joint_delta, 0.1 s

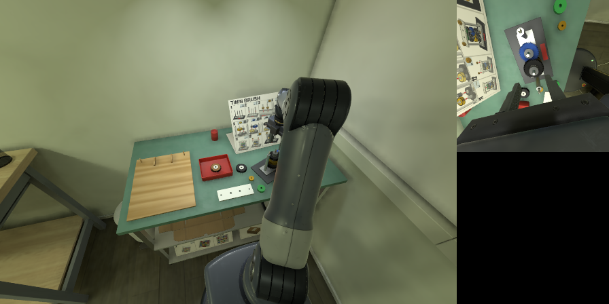R joints 28 39 72 0 70 43, 510 -238 1005, 0 0 -100, -94 -33 0, 51. Torso joints 516. Base. Head -16 46. Camera 18 130 1543, 67 -19 -72, -28 -96 0

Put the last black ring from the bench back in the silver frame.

R459482508500511541525 E499500
